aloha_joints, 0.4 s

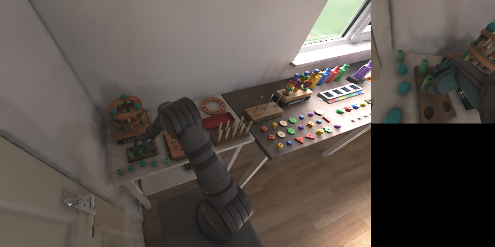R joints -18 44 -8 102 77 44 -94, 466 212 57, -29 24 -93, 64 77 0, 15, tips 13 24 104, 20 51 106, 6 51 105. Torso joints 576. Base. Camera 12 133 744, 61 -22 -76, -34 -94 0
[-0.306, 0.765, -0.138, 1.778, 1.353, 0.769, -1.639, 0.18, 0.013, 0.024, 0.104, 0.020, 0.051, 0.106, 0.006, 0.051, 0.105, 0.576, 0.000, 0.000, 0.000]

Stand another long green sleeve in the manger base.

[-0.294, 0.643, -0.188, 1.813, 1.229, 0.859, -1.571, 0.01, 0.015, 0.034, 0.102, 0.019, 0.044, 0.104, 0.005, 0.048, 0.104, 0.576, 0.000, 0.000, 0.000]
